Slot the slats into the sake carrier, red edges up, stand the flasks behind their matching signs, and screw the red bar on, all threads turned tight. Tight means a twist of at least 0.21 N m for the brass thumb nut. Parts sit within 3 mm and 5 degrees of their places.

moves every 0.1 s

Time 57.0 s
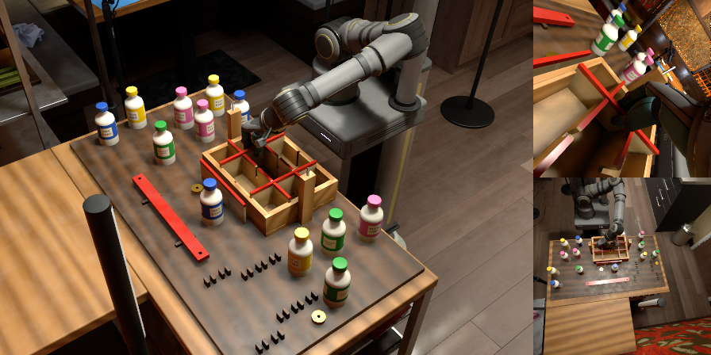C543 R492726512500600502432498574003t512531605i520547605m506546605e577660534

Rt500499500i500502500
Rt500498500i500502500m500502500
Rt500498500i500503500m500503500
Rt500495500i500505500m500507500
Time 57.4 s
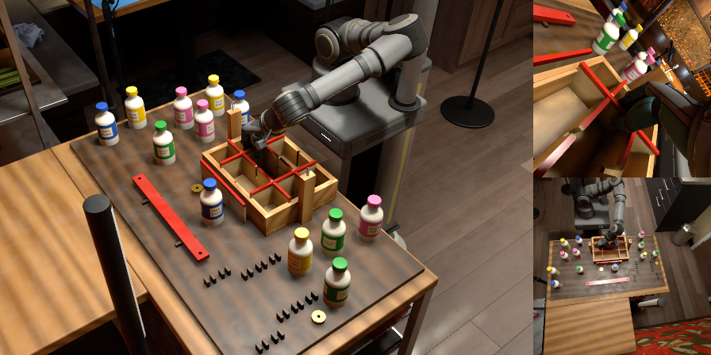C543 R492727512500600502432498574007t512529605i520550605m506548605e576660533

hold
hold
hold
hold
R499489501
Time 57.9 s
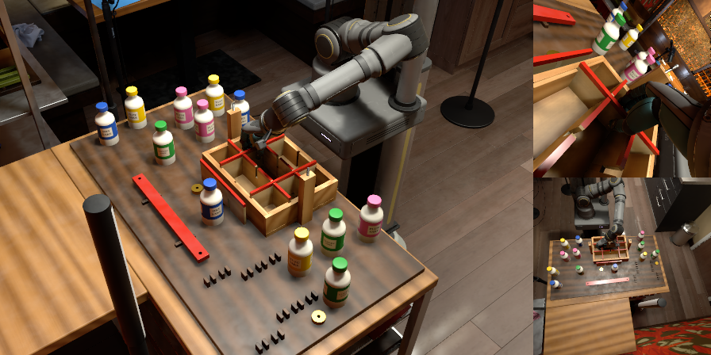C543 R492727512500600502432498574017t512525605i520554605m506554605e576660533

R499478501500499500500
R497472498500494499500
R493474494499488499500t500502500
R490481490499482498500t501506498i500498499m500498499
